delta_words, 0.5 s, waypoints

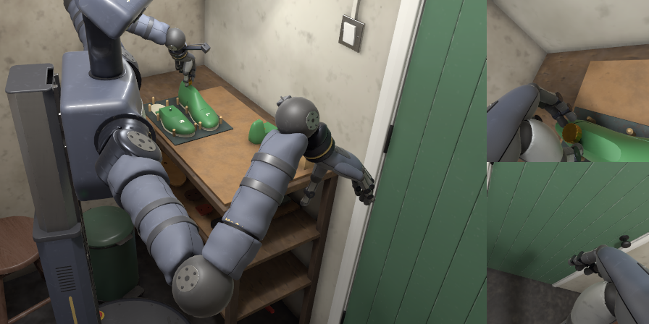R 207 604 768, 0 100 0, 96 0 27, 96, tips 15 -12 123, 21 106 124, 4 106 125, -13 107 122, -28 104 102. L -162 809 1683, 1 100 0, -17 0 -98, 30, tips 15 -25 124, 24 -70 126, 7 -69 125, -10 -40 66, -21 -39 60. Base. Camera 925, 3 57 82, 100 -5 0

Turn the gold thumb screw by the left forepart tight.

R right 1 away 1 L down 1 near 1 ccw 39 open 1t500500500i500500500m500500500r500500499l500500500
